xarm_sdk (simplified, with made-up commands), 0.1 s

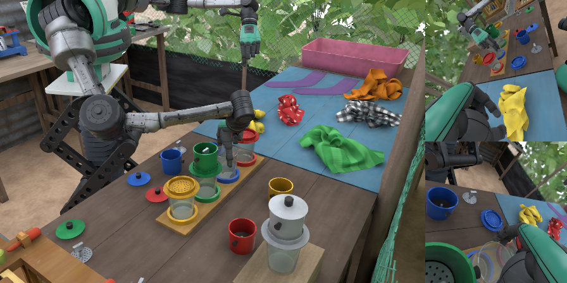R 450 -264 93, -1 0 -100, -23 97 0, 82, tips 15 -2 125, 24 95 125, 7 95 126, -10 41 63, -22 40 57. L 507 196 221, 0 0 -100, 0 100 0, 5, tips 15 -32 124, 15 -61 125, 6 -44 74, -10 -40 66, -21 -39 60. Base. Camera 470 -1146 649, -6 86 -51, 100 6 -1
right.set_servo_cartesian([450.2, -263.7, 92.9, -179.9, -0.5, -166.6])
right.set_gripper_position(728)
right.move_thumb(15.1, -2.3, 124.7)
right.move_index(23.9, 94.7, 125.2)
right.move_middle(6.5, 95.1, 125.5)
right.move_ring(-9.7, 40.7, 63.0)
right.move_little(-21.8, 40.0, 56.6)
left.set_servo_cartesian([507.3, 196.1, 220.6, -179.9, -0.1, 180.0])
left.set_gripper_position(44)
left.move_thumb(14.8, -32.4, 124.5)
left.move_index(15.4, -61.2, 125.4)
left.move_middle(6.1, -43.5, 73.8)
left.move_ring(-10.1, -39.8, 66.1)
left.move_little(-21.5, -39.3, 59.6)
base.move(0.0, 0.0, 0.0)

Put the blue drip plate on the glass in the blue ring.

right.set_servo_cartesian([444.6, -246.6, 120.5, -179.9, -0.5, -169.5])
right.set_gripper_position(731)
right.move_thumb(15.1, -2.2, 124.7)
right.move_index(23.9, 94.9, 125.2)
right.move_middle(6.5, 95.4, 125.5)
right.move_ring(-9.7, 40.4, 65.1)
right.move_little(-21.7, 40.0, 58.0)
left.set_servo_cartesian([507.3, 196.2, 220.7, -179.9, 0.0, 180.0])
left.set_gripper_position(45)
left.move_thumb(15.0, -32.5, 124.5)
left.move_index(15.1, -61.9, 125.3)
left.move_middle(6.1, -43.5, 74.0)
left.move_ring(-10.1, -39.7, 66.1)
left.move_little(-21.1, -39.1, 59.7)
base.move(0.0, -0.1, 0.0)
